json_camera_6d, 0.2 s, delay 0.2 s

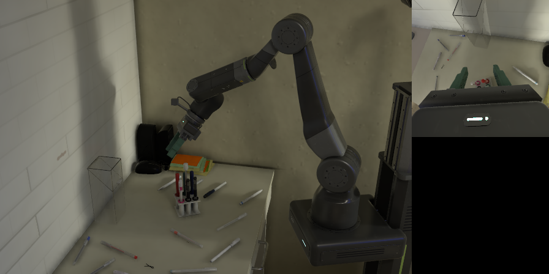R -119 47 1670, -59 80 11, -14 -24 96, 59. Base. Camera 977, -1 -90 -43
{"arm": {"position": [-0.119, 0.047, 1.670], "rotation": [-0.794, -0.553, -0.252, -0.141, -0.236, 0.961], "gripper": 0.059}, "base": [0.000, 0.000, 0.000]}

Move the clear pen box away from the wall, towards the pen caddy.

{"arm": {"position": [-0.219, 0.053, 1.622], "rotation": [-0.865, -0.492, -0.099, 0.078, -0.326, 0.942], "gripper": 0.110}, "base": [0.000, 0.000, 0.000]}
